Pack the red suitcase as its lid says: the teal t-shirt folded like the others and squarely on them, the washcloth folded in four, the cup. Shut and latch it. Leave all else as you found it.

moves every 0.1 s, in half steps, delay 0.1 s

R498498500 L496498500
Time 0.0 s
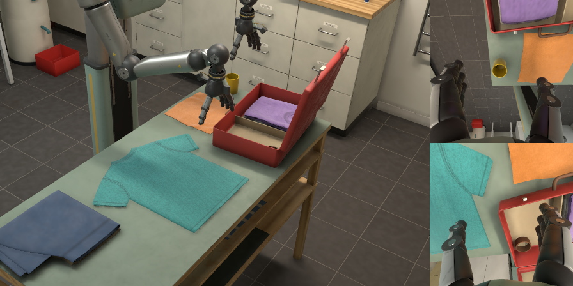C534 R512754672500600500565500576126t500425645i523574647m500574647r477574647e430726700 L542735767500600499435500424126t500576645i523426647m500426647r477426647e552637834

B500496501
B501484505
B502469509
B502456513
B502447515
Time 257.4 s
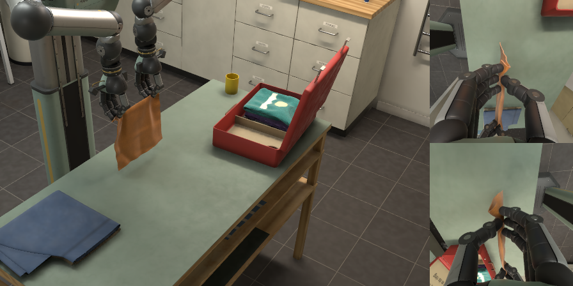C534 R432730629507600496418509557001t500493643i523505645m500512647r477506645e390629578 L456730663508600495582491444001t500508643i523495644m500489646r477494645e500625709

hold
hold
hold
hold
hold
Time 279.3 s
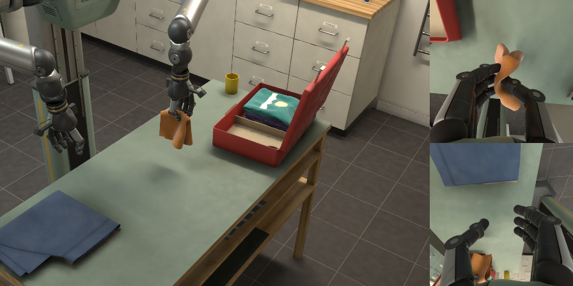C534 R401740592515599506418509557045t500468645i523530646m500531646r477531647e323640582 L482741645500600500446501416005t500508643i523491645m500486647r477491645e501639709

hold
hold
hold
hold
hold
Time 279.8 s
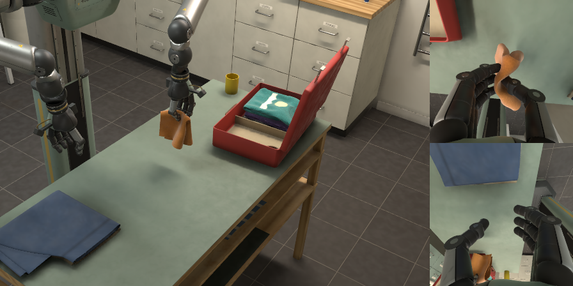C534 R401740592515599506418509557045t500468645i523530646m500531646r477531647e323640582 L482741645500600500446501416005t500508643i523491645m500486647r477491645e501639708

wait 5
L502498504
L516496506
L532492508498498500500
L546488510
R500498504 L554488512500498500500
L560488516500498500500
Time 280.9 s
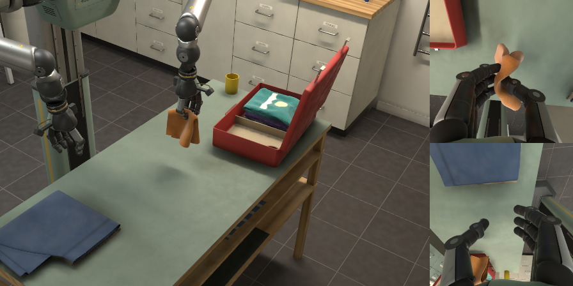C534 R401740592515599506418509557045t500468645i523530646m500531646r477531647e323640582 L490739646500600500447500415005t500508643i523491645m500486647r477491645e503638711

L564488518500498500500
L568488520500498500500
L568488522500498500500
L568490524500498500500
L566494528500498500500
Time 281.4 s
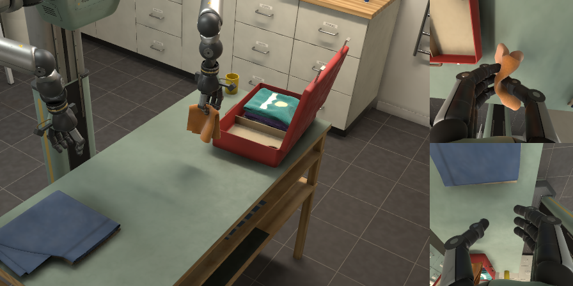C534 R401740592515599506418509557045t500468645i523530646m500531646r477531647e323640582 L507737651500600500448500414005t500508643i523491645m500486647r477491645e507635718

L562496530
L558498532
L554500532500498500500
L552502532
L548502530498498498500
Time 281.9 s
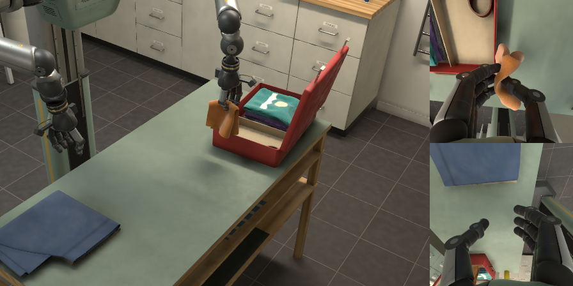C534 R401740592515599506418509557045t500468645i523530646m500531646r477531647e322640582 L525737660500600500450500413005t500508643i523491645m500486647r477491645e510634725

L542504530
L536504530500498500500
L530506528
L526506524
L518504520
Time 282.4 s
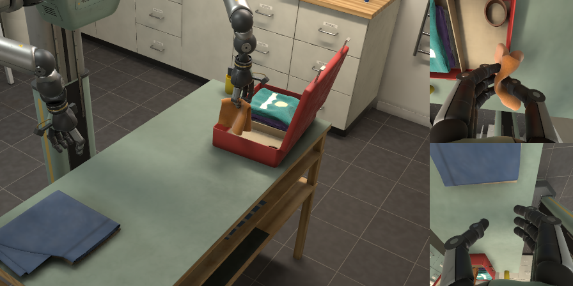C534 R401740592515599506418509557045t500468645i523530646m500531646r477531647e322640582 L534738666500600500451500413005t500508643i523491645m500486647r477491645e511635729

L508502512
L502500506
hold
hold
hold
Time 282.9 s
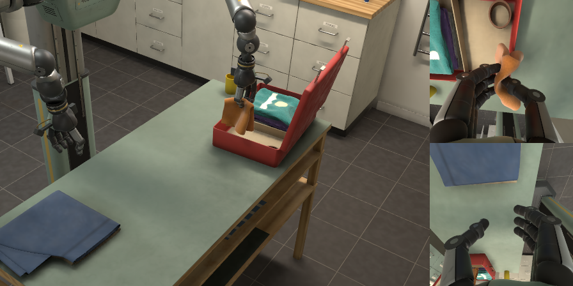C534 R401740592515599506418509557045t500468645i523530646m500531646r477531647e322640582 L536739668500600500451500413005t500508643i523491645m500486647r477491645e511635730

hold
hold
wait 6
L500498506
L504498512
L508500520502500498500
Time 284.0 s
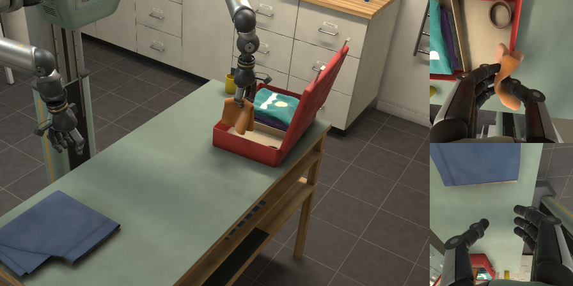C534 R401740592515599506418509557045t500468645i523530646m500531646r477531647e322640582 L536739668500600500451500413005t500508643i523491645m500486647r477491645e512635730

L510502524504500498500
L510502522
L510502520502500498500
L508504518
L504506512r500503500
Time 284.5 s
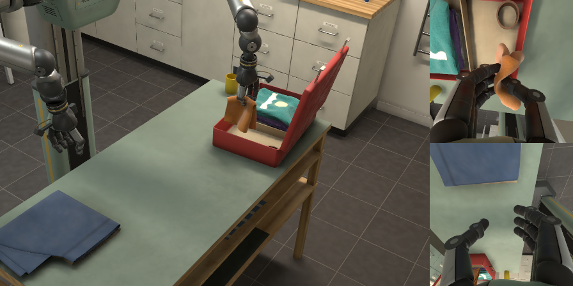C534 R401740592515599506418509557045t500468645i523530646m500531646r477531647e322640582 L539740673501600503451503413005t500508643i523491645m500486647r477491645e512635733

L502510508
L500512506
L498516504i500503499m500509497
L498520502498500502500t500492497
L498522502496500502500
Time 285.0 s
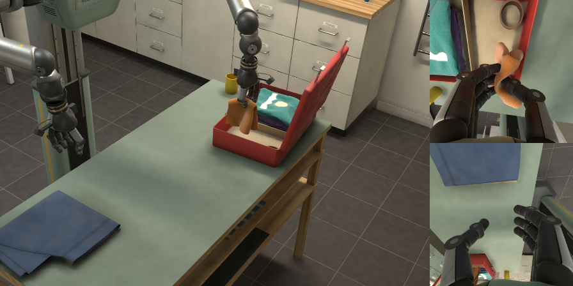C534 R401740592515599506418509557045t500468645i523530646m500531646r477531647e322640582 L540743674501600503451503413005t500508643i523492645m500486647r477492645e512638732

L498524500496500502500
L496524500496500502500t500491496
L494522494496500502500
L492522488494500502500r500503499
L486522482
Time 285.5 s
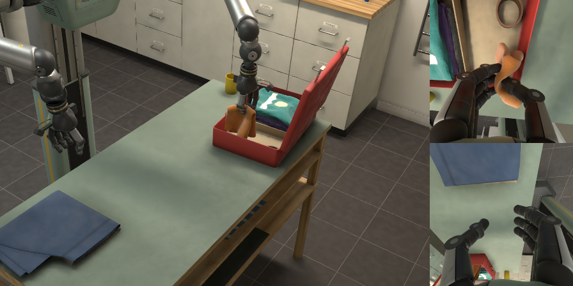C534 R401740592515599506418509557045t500468645i523530646m500531646r477531647e322640582 L539750672499600499451499413005t500508643i523492645m500486647r477492645e512643732

L484522480496500502500
L486522480494500502500
L488520484494500502500
L492518490494500502500
L496518498494500502500
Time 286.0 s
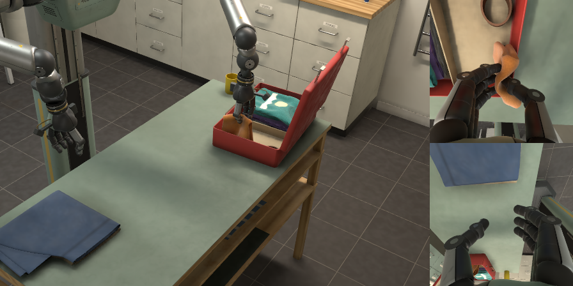C534 R401740592515599506418509557045t500468645i523530646m500531646r477531647e322640582 L536756667497600495451494413005t500508643i523492645m500486647r477493645e511646729

L502514506494500504500
L504512512492500504500
L506512516490500504500
L506512518490500506500
L508510520492500506500
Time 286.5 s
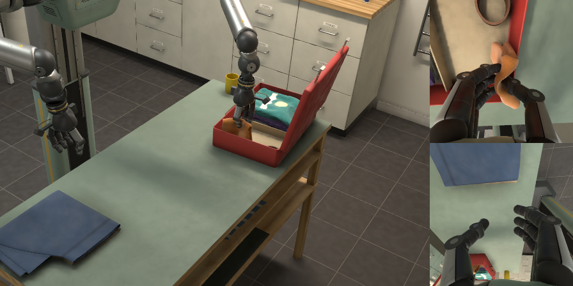C534 R401740592515599506418509557045t500468645i523530646m500531646r477531647e322640582 L537761668494599488451486414005t500508643i523492645m500486647r477493645e512650734

L510512520492500504500
L508514520490500504500
L508516520490500506500
L508516520492500506500
L508516520492498504500
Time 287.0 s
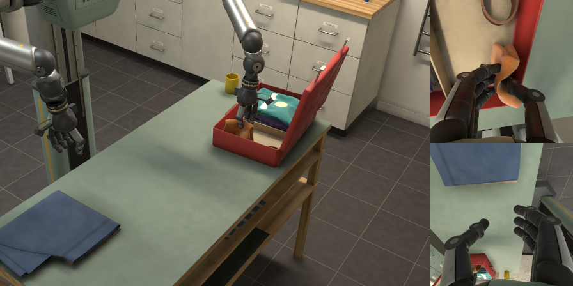C534 R401740592515599506418509557045t500468645i523530646m500531646r477531647e322640582 L539764672489598481452478415005t500508643i523492645m500486647r477493645e513653740

L510516520492498504500
L510518520492500504500
L508518520492500504500
L508518522492500504500
L508518520492500504500
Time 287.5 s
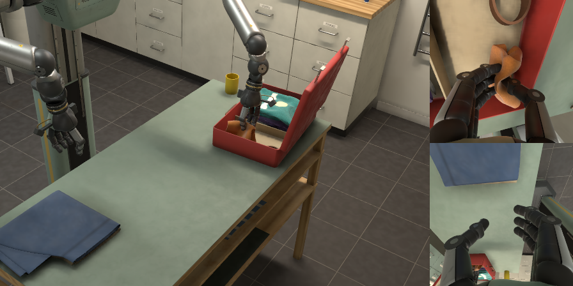C534 R401740592515599506418509557045t500468645i523530646m500531646r477531647e322640582 L542770677485595473454470417005t500509643i523492645m500486647r477493645e512658745

L508520522492500504500
L510518520492500504500
L510518522492500504500
L508518520494500504500
L508516520494500502500
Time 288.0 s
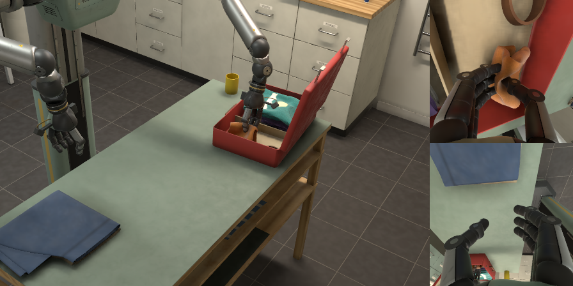C534 R401740592515599506418509557045t500468645i523530646m500531646r477531647e322640582 L545775682481593467455462419005t500509643i523492645m500486647r477493645e511663747

L508516518494500502500
L508516520494500502500
L504510512496500502500
hold
Lm500509497
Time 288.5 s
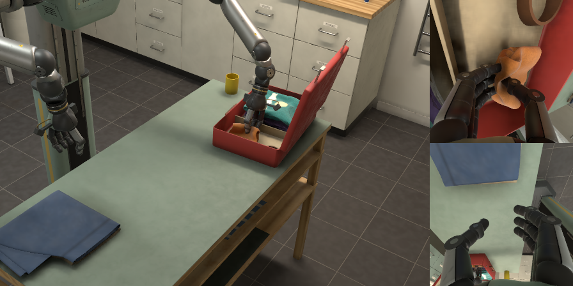C534 R401740592515599506418509557045t500468645i523530646m500531646r477531647e322640582 L547779686479591463455458421005t500509643i523492645m500486647r477493645e510666748

hold
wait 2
L500498506
L502498508
L504496508498500502500
L504496508
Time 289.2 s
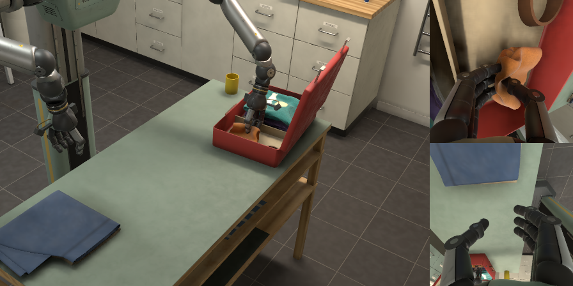C534 R401740592515599506418509557045t500468645i523530646m500531646r477531647e322640582 L547779687479591463456458421005t500509643i523492645m500486647r477493645e510666748

L502498508
L502498508
L502496506498500500500
L502496506
hold
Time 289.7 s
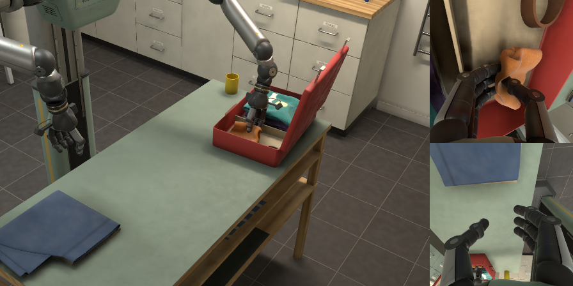C534 R401740592515599506418509557045t500468645i523530646m500531646r477531647e322640582 L548779688478590462456456422005t500509643i523492645m500486647r477493645e510666749

L500496504
Lr500502499
L498496500t500491496
L496496498t500495498i500501500m500507498r500500499
L496496496t500501500i500497501m500504499r500497501
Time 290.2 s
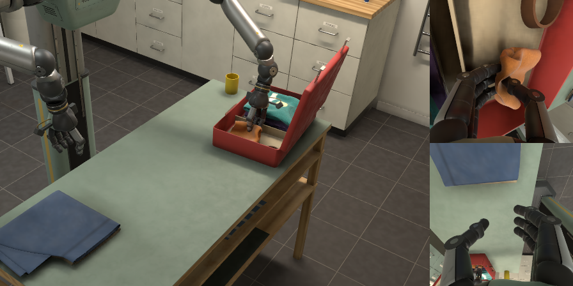C534 R401740592515599506418509557045t500468645i523530646m500531646r477531647e322640582 L549778688478590462456456422005t500509644i523492645m500486647r477493645e511666749

L494496496t500508501i500492502m500498500r500491502
L494496496t500505501i500495502m500501500r500495502
L496496496t500508501i500494501m500498500r500493501
L496496498t500504500i500498500m500500499r500498500
L496494498t500505500i500496500m500496500r500495500
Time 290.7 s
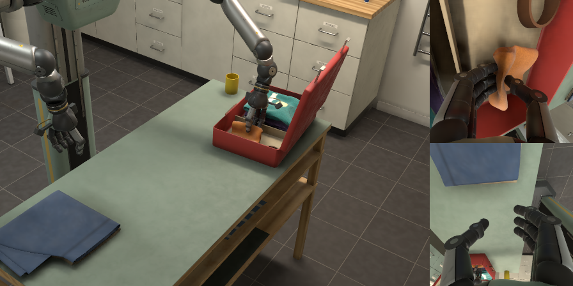C534 R401740592515599506418509557045t500468645i523530646m500531646r477531647e322640582 L548778687478590462456456422013t500516645i523485647m500485647r477485647e511665749

L498492502t500501500i500499500m500499500r500499500
L500488506t500504500i500496500m500496500r500496500
L502484508t500502500i500498500m500498500r500498500
L502480512502500500500t500505500i500495500m500495500r500495500
L504476514502500498500t500502500i500499500m500498500r500499500
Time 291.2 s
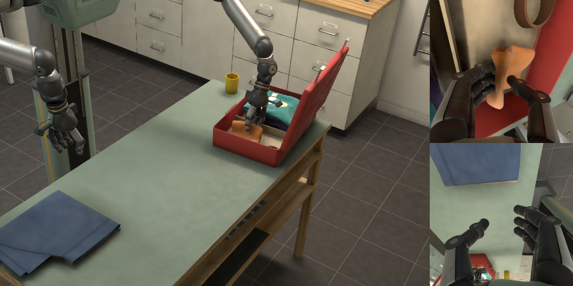C534 R401740592515599506418509557045t500468645i523530646m500531646r477531647e322640582 L548776687478590462456456422020t500520645i523482647m500482647r477482647e511664750

L504472512502500498500t500504500i500496500m500496500r500496500
L504470512502500498500t500502500i500499500m500499500r500499500
L502468512504500498500t500505500i500495500m500495500r500495500
L502466510506500498500t500501500i500499500m500499500r500499500
L500464510508500496500t500504500i500496500m500496500r500496500
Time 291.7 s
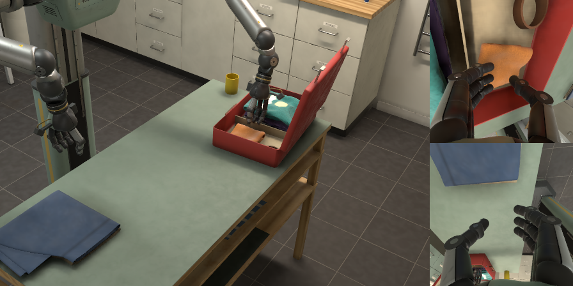C534 R401740592515599506418509557045t500468645i523530646m500531646r477531647e322640582 L549768690480591464455459421028t500524645i523478647m500478647r477478647e513657755

L500462512510500494500t500501500i500499500m500499500r500499500
L500458512510500494500t500504500i500496500m500496500r500496500
L498460510510500496500
L498474508506500498500t500503500i500497500m500497500
hold
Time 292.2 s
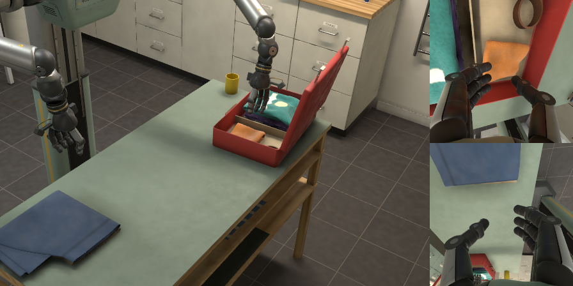C534 R401740592515599506418509557045t500468645i523530646m500531646r477531647e322640582 L550758692485595473454469417037t500528645i523473647m500473647r477473647e515648758

hold
L498500502
hold
hold
hold
L496498500
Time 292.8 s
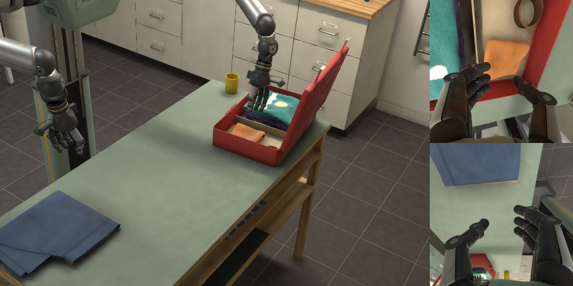C534 R401740592515599506418509557045t500468645i523530646m500531646r477531647e322640582 L550757693485595473454469417040t500529645i523472647m500472647r477472647e515648758

hold
hold
hold
L496502492t500499500i500501500m500501500r500501500
L494506480502500498500t500495499i500503499m500503499r500503499
L490510472504500498500t500497500i500504500m500504500r500504500
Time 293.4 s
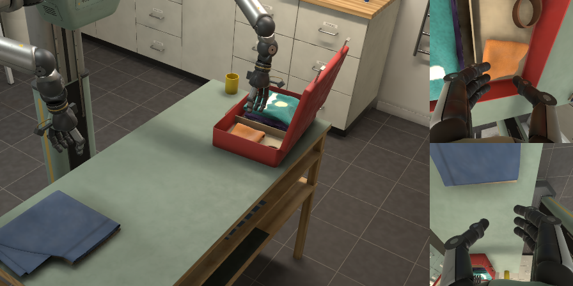C534 R401740592515599506418509557045t500468645i523530646m500531646r477531647e322640582 L549758690485595473454470417038t500528645i523473647m500473647r477473647e515649756

L488512468504500498500t500499500i500501500m500501500r500501500
L490514464504500496500t500495499i500503500m500503500r500503500
L490516464504500496500t500498500
L486520464504500498500t500496500i500505500m500505500r500505500
L488522466504500498500t500496501i500505500m500505500r500505500
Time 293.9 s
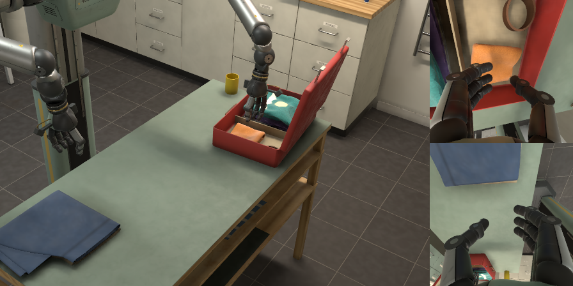C534 R401740592515599506418509557045t500468645i523530646m500531646r477531647e322640582 L546763681487597477453474416029t500524644i523477646m500477646r477477647e514652745

L490522470504500496500i500505500m500505500r500505500
L492524476504500496500t500496500i500505500m500505500r500505500
L494524482t500495500i500505500m500505500r500505500
L496524488502500498500t500496499i500501500m500501500r500501500
L494526492t500492498i500503499m500503499r500503499
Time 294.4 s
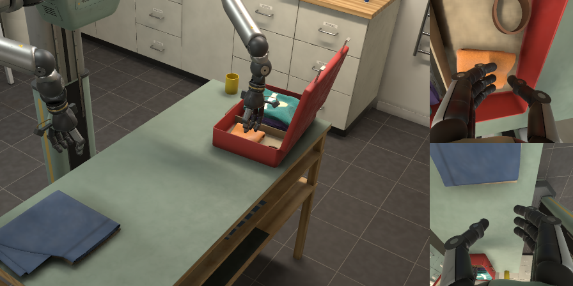C534 R401740592515599506418509557045t500468645i523530646m500531646r477531647e322640582 L545770674489598481452478415017t500519645i523484647m500484647r477484647e511657736

L494526492t500498500i500502500m500502500r500501500
L498526494t500498500i500502500m500502500r500502500
L496526496t500495498i500503499m500503499r500504499
L498524498502500498500t500501500i500499500m500499500r500499500
L498522500t500497500i500501500m500501500r500501500
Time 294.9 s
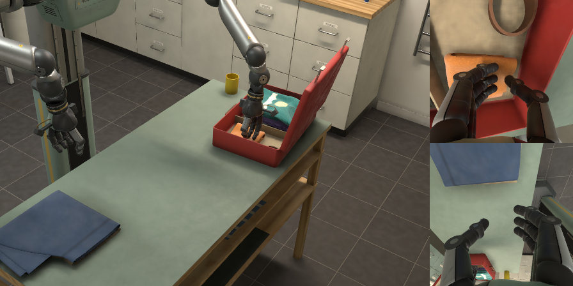C534 R401740592515599506418509557045t500468645i523530646m500531646r477531647e322640582 L544778672489598482452479415009t500514643i523486646m500486646r477487646e507663730

L498516500t500502502i500500501m500499501r500499501
L498512502t500499500r500501500
L498508504t500496498i500503499m500503499r500503499
L500500504t500495498r500504499
L498490502t500498499i500501499m500502499r500502499
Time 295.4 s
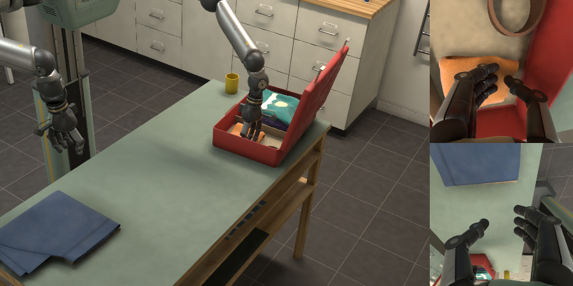C534 R401740592515599506418509557045t500468645i523530646m500531646r477531647e322640582 L544781672490598482452479415006t500512643i523488646m500488646r477488646e506666728

L498482502t500503501i500498500m500498500r500498500
L500474504t500506502i500496501m500497501r500496501
L502470506m500497501r500496501
L504464506t500506501i500496501m500496501r500496501
L504460506502500498500t500503500i500498500m500498500
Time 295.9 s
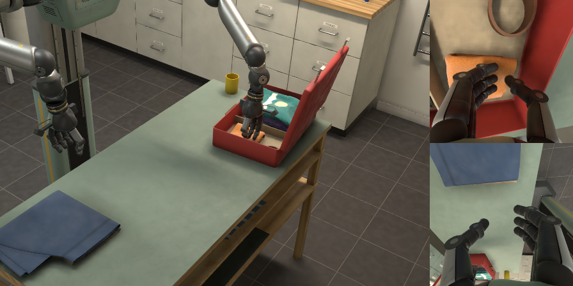C534 R401740592515599506418509557045t500468645i523530646m500531646r477531647e322640582 L545775672490598482452479415012t500516645i523485646m500486646r477486646e508662730

L506456506t500505500i500496500m500496500r500496500
L506452506502500498500t500502500i500499500m500498500r500498500
L512452510502500496500t500505500i500496500m500495500r500495500
L516452510502500494500t500502500i500498500m500498500r500498500
L518456512502500494500t500505500i500495500m500495500r500495500
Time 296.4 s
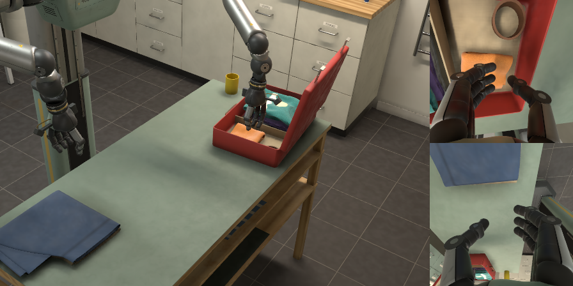C534 R401740592515599506418509557045t500468645i523530646m500531646r477531647e322640582 L548762673494599484451483414023t500521645i523481646m500480646r477480647e512651736

L520458510500500494500t500502500i500498500m500498500r500498500
L518464510500500494500t500505500i500495500m500496500r500495500
L514470510500498494500i500496500m500496500
L508484506
L502494504500500498500
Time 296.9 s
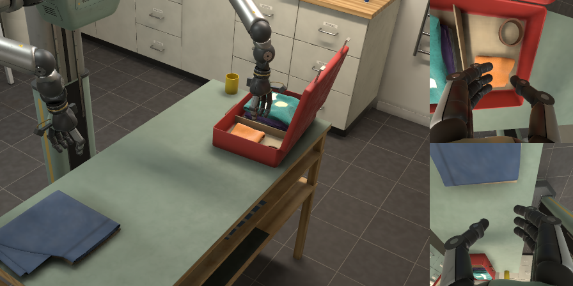C534 R401740592515599506418509557045t500468645i523530646m500531646r477531647e322640582 L552754675499599484451486414033t500526645i523475646m500475647r477475647e513645739

hold
hold
L498494514500498500500t500502500i500499500m500499500r500499500
L494490524500496500500i500498500r500498500
L492486532498494500500t500502500m500498500
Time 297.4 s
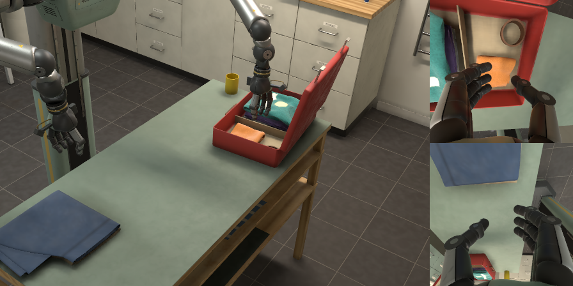C534 R401740592515599506418509557045t500468645i523530646m500531646r477531647e322640582 L552753677500599485452486413036t500527645i523474647m500474647r477474647e514645740

L492486538498492502500r500498500
L492484542498490502500t500503500i500497500m500497500r500497500
L490484546498490502500t500502500i500498500m500499500r500498500
L490484550500490500500t500504500i500496500m500496500r500496500
L488484556500490500500t500502500i500499500m500499500r500499500
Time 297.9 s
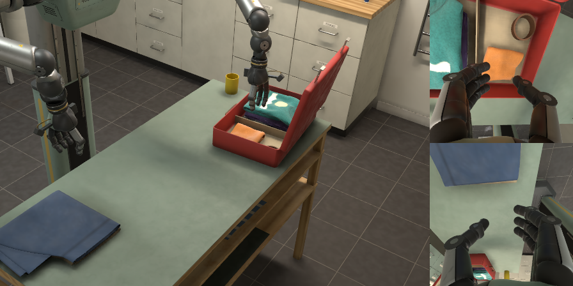C534 R401740592515599506418509557045t500468645i523530646m500531646r477531647e322640582 L550749687500599483459484410041t500530645i523471647m500471647r477471647e515642753

L488484560498488502500t500505500i500496500m500496500r500496500
L488488564498488502500t500502500i500499500m500499500r500499500
L488490570498486502500t500505500i500495500m500495500r500496500
L486494572496486502500t500501500i500498500m500498500r500499500
L486496580496484502500t500504500i500495500m500495500r500495500
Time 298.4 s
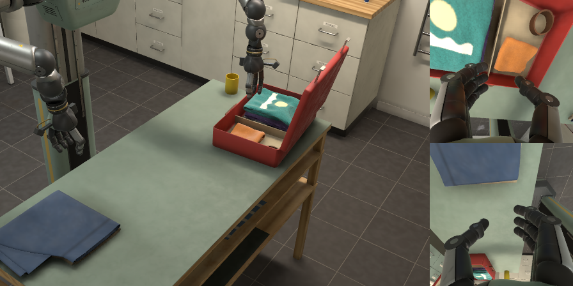C534 R401740592515599506418509557045t500468645i523530646m500531646r477531647e322640582 L547746704501598482470483406049t500534645i523467647m500467647r477468647e514639772

L484498588496484502500t500501500i500499500m500499500r500498500e476492580
L485500596496482502500t500505500i500496500m500496500r500495500e470496584
L485500602496482504500t500502500i500499500m500499500r500499500
L483502608496482504500t500505500i500496500m500495500r500496500
L483500606494482502500t500502500i500499500m500498500r500499500
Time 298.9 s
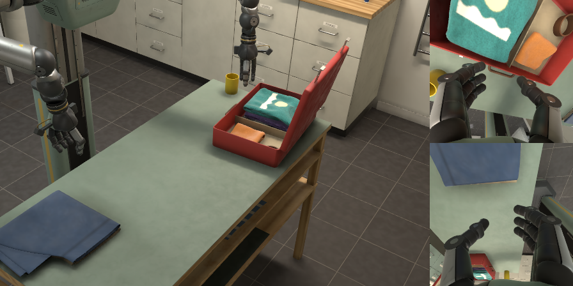C534 R401740592515599506418509557045t500468645i523530646m500531646r477531647e323639582 L543746732503597478488478403057t500538645i523464647m500463647r477463647e503639801

L485500602496482502500t500505500i500495500m500495500r500495500
L485500598496484504500t500501500i500498500m500499500r500498500
L483502590496484504500t500504500i500495500m500496500r500495500
L484502582496484502500t500502500i500499500m500499500r500499500
L484502568498486502500t500505500i500496500m500496500r500496500
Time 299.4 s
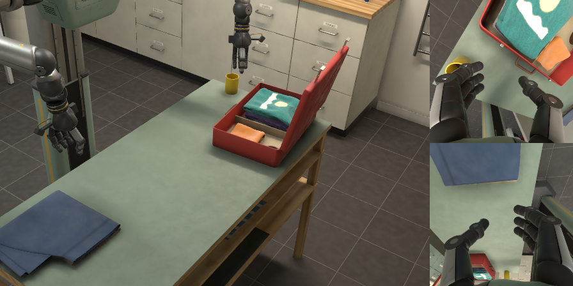C534 R401740592515599506418509557045t500468645i523530646m500531646r477531647e323639581 L539747755504597474503474403064t500542645i523459647m500460647r477459647e490640817

L484504558498490502500t500507500i500493500m500493500r500493500
L484506546498490502500t500510500i500490500m500490500r500490500
L486510540500490502500t500510500i500490500m500490500r500490500
L488516534500492502500r500494500
L488522532500494502500
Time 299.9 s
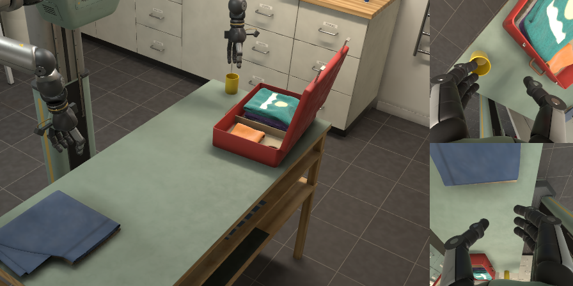C534 R401740592515599506418509557045t500468645i523530646m500531646r477531647e323639581 L535749769505596473513473405085t500552645i523449647m500449647r477449647e481641826

L490524526500494500500i500499500
L490524522500494500500
L490522518
L490520514498498500500
L492518508498498500500
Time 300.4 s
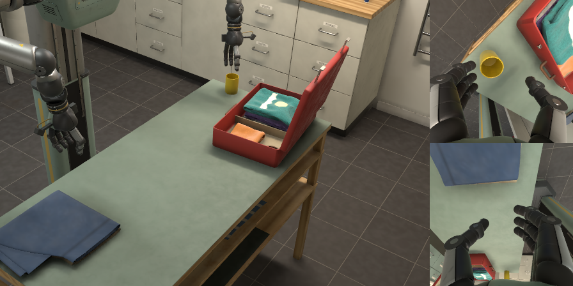C534 R401740592515599506418509557045t500468645i523530646m500531646r477531647e323639581 L533757776505596473518472406090t500554645i523447647m500447647r477448647e479641827

L494514508500496500500
L496508504
L498502502500500500500
L498498500
hold
